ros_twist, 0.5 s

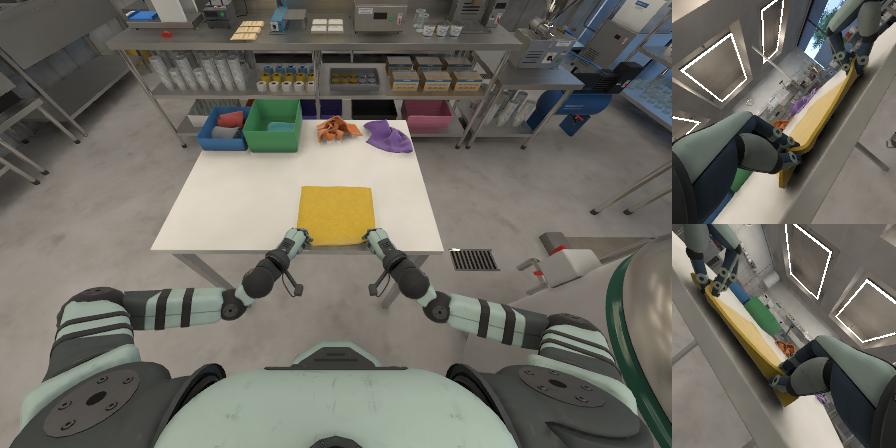R 462 -89 825, 56 27 -78, 71 33 62, 0, tips 11 31 105, 14 43 106, 2 40 106, -10 38 103. L 460 85 827, 55 -29 -78, -70 35 -62, 0, tips 12 -29 106, 21 -41 105, 3 -42 106, -11 -39 103. Base. Head 0 56. Camera 124 0 1412, 56 0 -83, 0 -100 0

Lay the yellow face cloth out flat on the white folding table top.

right_twist: {linear: {x: -0.001, y: 0.000, z: 0.003}, angular: {x: 0.00, y: 0.00, z: 0.02}}
right_gripper: {position: 0.062}
right_thumb: {thumb_x: -0.005, thumb_y: -0.109, thumb_z: 0.014}
right_index: {index_x: 0.001, index_y: 0.100, index_z: 0.011}
right_middle: {middle_x: -0.005, middle_y: 0.086, middle_z: 0.006}
right_ring: {ring_x: -0.003, ring_y: 0.080, ring_z: 0.001}
left_twist: {linear: {x: -0.003, y: 0.000, z: 0.003}, angular: {x: 0.00, y: 0.00, z: 0.00}}
left_gripper: {position: 0.062}
left_thumb: {thumb_x: -0.004, thumb_y: 0.109, thumb_z: 0.015}
left_index: {index_x: 0.008, index_y: -0.101, index_z: 0.012}
left_middle: {middle_x: -0.002, middle_y: -0.088, middle_z: 0.006}
left_ring: {ring_x: -0.002, ring_y: -0.078, ring_z: 0.001}
cmd_vel: {linear: {x: 0.000, y: 0.000}, angular: {z: 0.000}}
head: {pan: 0.00, tilt: 0.00}
